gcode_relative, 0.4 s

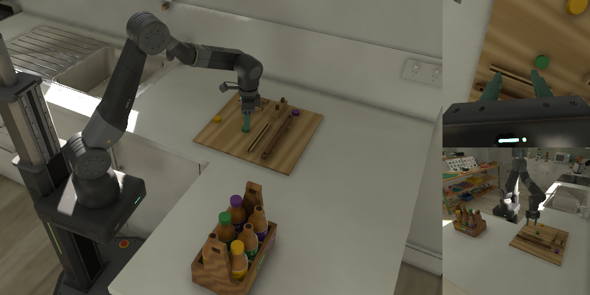R 444 426 1004, 0 0 -100, -39 92 0, 52. Camera 827 -724 1924, -29 70 -65, 92 39 0

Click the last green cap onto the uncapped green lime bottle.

G91 G1 X-18.2 Y53.7 Z-28.1
